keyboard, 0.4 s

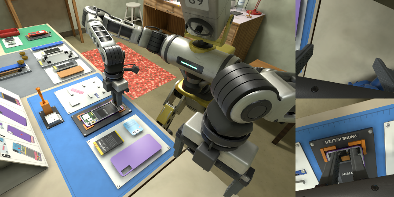R -108 488 530, 0 100 1, 64 1 -77, 21. L 126 346 171, 0 100 0, 73 0 -68, 110. Base. Camera 523, 3 66 75, 100 -4 0

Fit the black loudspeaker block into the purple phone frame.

R> d11 f8 s10 x3
